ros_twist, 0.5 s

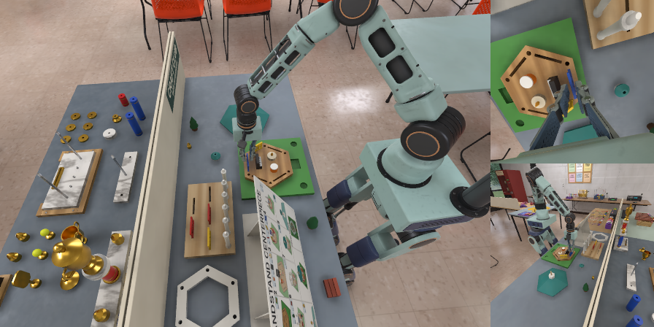R 463 -232 857, 0 -1 -100, 100 -6 0, 17. Base. Camera 539 366 1659, -6 -57 -82, -99 14 -2

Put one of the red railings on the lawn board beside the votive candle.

twist: {linear: {x: 0.092, y: 0.107, z: 0.183}, angular: {x: -0.17, y: 0.00, z: 0.00}}
gripper: {position: 0.022}
cmd_vel: {linear: {x: 0.000, y: 0.000}, angular: {z: 0.000}}
